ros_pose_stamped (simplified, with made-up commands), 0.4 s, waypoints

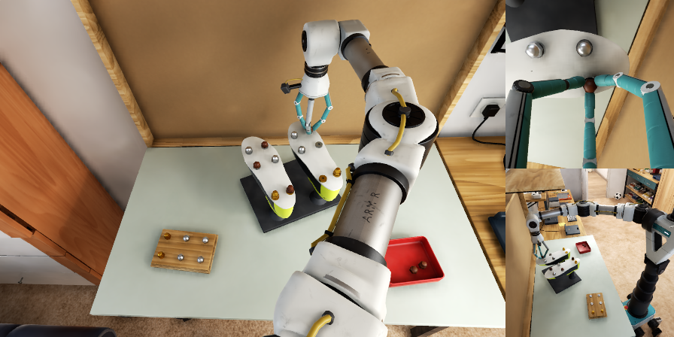R 673 -468 182, 0 0 -100, 88 -47 0, 15, tips 0 -14 199, 13 7 200, -11 7 200. Camera 39 -208 852, 61 -6 -79, -19 -98 -7
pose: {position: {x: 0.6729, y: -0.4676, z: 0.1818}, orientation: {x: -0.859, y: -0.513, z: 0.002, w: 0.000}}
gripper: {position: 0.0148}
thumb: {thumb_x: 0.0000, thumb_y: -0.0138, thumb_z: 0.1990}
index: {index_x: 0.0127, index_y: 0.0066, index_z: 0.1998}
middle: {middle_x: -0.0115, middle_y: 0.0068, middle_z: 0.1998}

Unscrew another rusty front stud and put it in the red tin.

pose: {position: {x: 0.6728, y: -0.4678, z: 0.1808}, orientation: {x: -0.982, y: -0.189, z: 0.000, w: -0.002}}
gripper: {position: 0.0225}
thumb: {thumb_x: 0.0000, thumb_y: -0.0187, thumb_z: 0.1990}
index: {index_x: 0.0168, index_y: 0.0094, index_z: 0.1999}
middle: {middle_x: -0.0154, middle_y: 0.0094, middle_z: 0.1998}
